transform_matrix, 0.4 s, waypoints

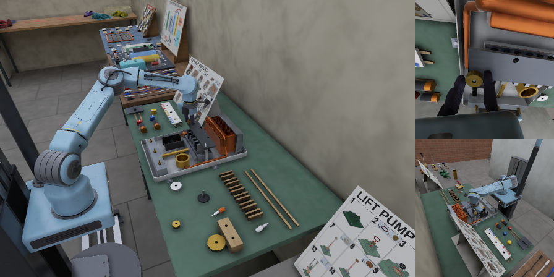R 621 224 103, 1 -1 -100, 36 -93 1, 35. Base. Camera 284 -844 772, 30 77 -57, 92 -38 -3
matrix: 0.934 0.357 0.006 0.621 0.357 -0.934 -0.013 0.224 0.001 0.015 -1.000 0.103; gripper: 0.035
base: 0.000 0.000 0.000

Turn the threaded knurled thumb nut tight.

matrix: 0.270 0.963 0.006 0.631 0.963 -0.270 -0.009 0.236 -0.006 0.009 -1.000 0.103
